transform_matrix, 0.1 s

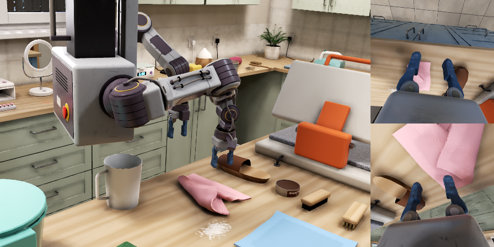R 429 -39 103, 2 6 -100, -100 2 -2, 44. L 371 191 131, -3 0 -100, 99 17 -3, 44. Base. Camera -307 -1177 671, 44 84 -31, 90 -44 6
right matrix: -0.023 -1.000 0.018 0.429 -0.998 0.024 0.057 -0.039 -0.057 -0.016 -0.998 0.103; gripper: 0.044
left matrix: -0.168 0.985 -0.030 0.371 0.986 0.168 -0.003 0.191 0.002 -0.030 -1.000 0.131; gripper: 0.044
base: 0.000 0.000 0.000

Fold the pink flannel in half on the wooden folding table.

right matrix: 0.175 -0.984 -0.033 0.455 -0.984 -0.175 0.023 -0.065 -0.029 0.028 -0.999 0.096
left matrix: -0.287 0.957 -0.047 0.381 0.958 0.286 -0.015 0.133 -0.001 -0.049 -0.999 0.102
